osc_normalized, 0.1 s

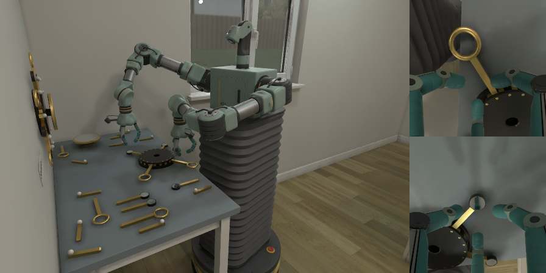R 444 -384 923, 0 0 -100, -83 -56 0, 48, tips 0 -32 146, 28 16 146, -27 16 146. L 323 -104 902, -2 3 -100, 92 38 -1, 38, tips 0 27 133, 23 -14 132, -23 -14 133. Base. Camera 1032 759 1404, -66 -66 -35, -71 70 1

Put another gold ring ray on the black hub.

[0.000, 0.000, 0.000, 0.000, 0.000, 0.000, 0.33, 0.000, 0.000, 0.000, 0.000, 0.000, 0.000, 0.000, 0.000, 0.000, 0.000, 0.000, 0.000, 0.000, 0.000, 0.000, 0.46, 0.000, 0.000, 0.000, 0.000, 0.000, 0.000, 0.000, 0.000, 0.000, 0.000, 0.013, -0.030]
